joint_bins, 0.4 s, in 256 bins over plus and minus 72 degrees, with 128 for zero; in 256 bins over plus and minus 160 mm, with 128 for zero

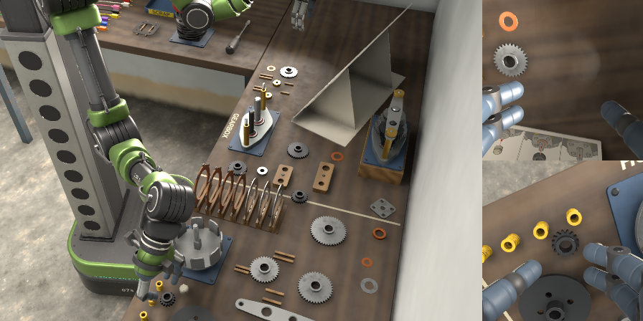R joints 54 15 99 -35 -95 -123, 320 -653 891, 1 3 -100, 51 86 3, 36, tips 0 -27 145, 12 26 146, -12 26 147. L joints 4 26 97 -35 -99 -132, 619 315 978, 0 0 -100, 42 91 0, 67, tips 0 43 145, 12 -42 147, -12 -42 147. Torso joints 624. Base. Camera 548 -1189 1863, -7 69 -72, 100 9 -1

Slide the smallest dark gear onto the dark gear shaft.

128 128 128 128 129 128 73 128 128 128 128 128 128 128 128 128 128 128 128 128 128 128 136 128 128 128 128 128 128 128 128 128 128 128 128 128
